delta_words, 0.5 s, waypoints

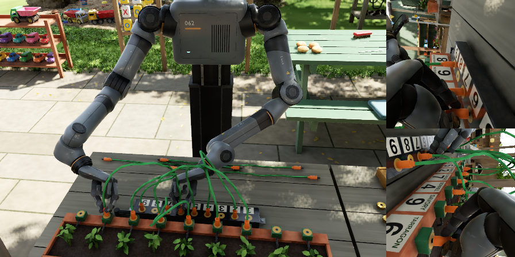R -294 745 691, 9 68 -73, 99 -11 2, 3, tips 14 36 123, 24 56 125, 6 54 125, -14 43 56. L -73 820 764, -22 69 -69, 98 16 -15, 3, tips 13 -35 123, 24 -55 126, 6 -53 125, -14 -43 56. Base. Camera 879, -2 56 83, 100 4 0

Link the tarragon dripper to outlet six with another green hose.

R left 4 down 14 near 2 tipaway 1 close 3t509543476i498475487m500478486r500499500 L right 4 down 12 near 6 tipaway 1 tipright 1 close 3t510456474i498529486m500523486r500500500 B500500500
